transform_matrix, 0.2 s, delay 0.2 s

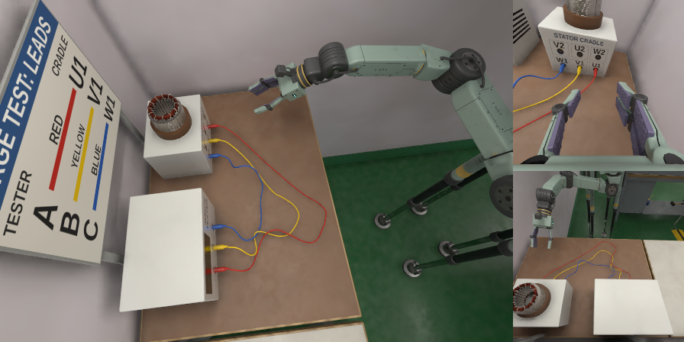R 731 -550 1007, 77 -30 -57, -24 -96 17, 60. Base. Camera 909 -29 1660, -11 -41 -91, -93 37 -5
matrix: 0.592 -0.243 0.768 0.731 -0.007 -0.955 -0.296 -0.550 0.806 0.170 -0.567 1.007; gripper: 0.060
base: 0.000 0.000 0.000

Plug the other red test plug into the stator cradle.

done
